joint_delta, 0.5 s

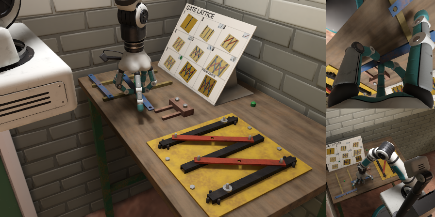R joints -29 43 116 3 20 31, 454 228 51, 0 2 -100, 100 -9 0, 15, tips 0 -16 132, 100 -33 140, 8 13 131, -8 13 132, -99 -33 140. Torso joints 770. Base. Camera 40 -538 512, 48 71 -52, 83 -56 0

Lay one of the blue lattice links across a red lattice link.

R638458542492506572485t500510493i499500500m497492494r504492494l508503505
